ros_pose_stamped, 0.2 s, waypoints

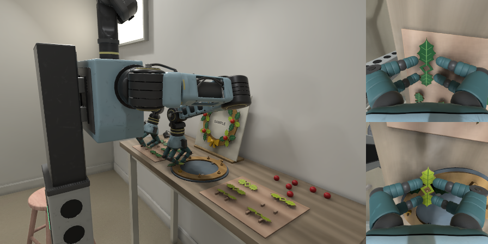R 326 19 5, 0 1 -100, 99 14 0, 15, tips 19 -14 108, 19 17 109, -19 15 109, -19 -15 108. L 312 303 -1, -33 0 -94, 94 8 -33, 27, tips 19 22 109, 19 -21 109, -19 -22 109, -19 21 109. Base. Camera -178 -749 397, 56 80 -22, 82 -57 1
right_pose: {position: {x: 0.3261, y: 0.0192, z: 0.0048}, orientation: {x: -0.656, y: -0.755, z: -0.005, w: 0.003}}
right_gripper: {position: 0.0149}
right_thumb: {thumb_x: 0.0186, thumb_y: -0.0142, thumb_z: 0.1080}
right_index: {index_x: 0.0186, index_y: 0.0170, index_z: 0.1091}
right_middle: {middle_x: -0.0186, middle_y: 0.0153, middle_z: 0.1086}
right_ring: {ring_x: -0.0186, ring_y: -0.0153, ring_z: 0.1081}
left_pose: {position: {x: 0.3118, y: 0.3034, z: -0.0007}, orientation: {x: -0.670, y: -0.723, z: 0.114, w: 0.120}}
left_gripper: {position: 0.0268}
left_thumb: {thumb_x: 0.0186, thumb_y: 0.0215, thumb_z: 0.1085}
left_index: {index_x: 0.0186, index_y: -0.0215, index_z: 0.1094}
left_middle: {middle_x: -0.0186, middle_y: -0.0216, middle_z: 0.1092}
left_ring: {ring_x: -0.0186, ring_y: 0.0205, ring_z: 0.1087}
base: {forward: 0.0000, left: 0.0000, turn_left: 0.000}

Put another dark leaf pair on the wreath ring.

right_pose: {position: {x: 0.3260, y: 0.0192, z: 0.0042}, orientation: {x: -0.656, y: -0.755, z: -0.006, w: 0.004}}
right_gripper: {position: 0.0122}
right_thumb: {thumb_x: 0.0186, thumb_y: -0.0128, thumb_z: 0.1074}
right_index: {index_x: 0.0186, index_y: 0.0151, index_z: 0.1084}
right_middle: {middle_x: -0.0186, middle_y: 0.0117, middle_z: 0.1066}
right_ring: {ring_x: -0.0186, ring_y: -0.0120, ring_z: 0.1064}
left_pose: {position: {x: 0.3117, y: 0.3031, z: -0.0018}, orientation: {x: -0.670, y: -0.723, z: 0.114, w: 0.120}}
left_thumb: {thumb_x: 0.0186, thumb_y: 0.0212, thumb_z: 0.1084}
left_index: {index_x: 0.0186, index_y: -0.0214, index_z: 0.1095}
left_middle: {middle_x: -0.0186, middle_y: -0.0218, middle_z: 0.1093}
left_ring: {ring_x: -0.0186, ring_y: 0.0223, ring_z: 0.1094}
base: {forward: 0.0000, left: 0.0001, turn_left: 0.000}
